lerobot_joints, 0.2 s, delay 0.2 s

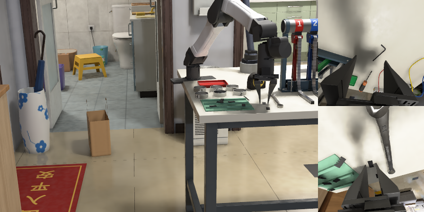R joints 17 44 68 57 100 39, 508 -165 13, 24 -10 -97, 40 92 0, 25. L joints -16 2 100 77 90 -15, 291 377 132, 2 0 -100, -2 100 0, 75. Camera 1920 -837 457, -94 19 -29, 21 98 -3
{"right_j1.pos": 16.8, "right_j2.pos": 43.6, "right_j3.pos": 68.0, "right_j4.pos": 56.9, "right_j5.pos": 99.5, "right_j6.pos": 39.5, "right_grip.pos": 33, "left_j1.pos": -15.8, "left_j2.pos": 2.2, "left_j3.pos": 99.7, "left_j4.pos": 77.1, "left_j5.pos": 90.0, "left_j6.pos": -14.5, "left_grip.pos": 100}

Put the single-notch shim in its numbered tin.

{"right_j1.pos": 16.5, "right_j2.pos": 43.5, "right_j3.pos": 68.2, "right_j4.pos": 56.8, "right_j5.pos": 99.2, "right_j6.pos": 39.3, "right_grip.pos": 11, "left_j1.pos": -15.8, "left_j2.pos": 2.2, "left_j3.pos": 99.7, "left_j4.pos": 77.1, "left_j5.pos": 90.0, "left_j6.pos": -14.5, "left_grip.pos": 100}
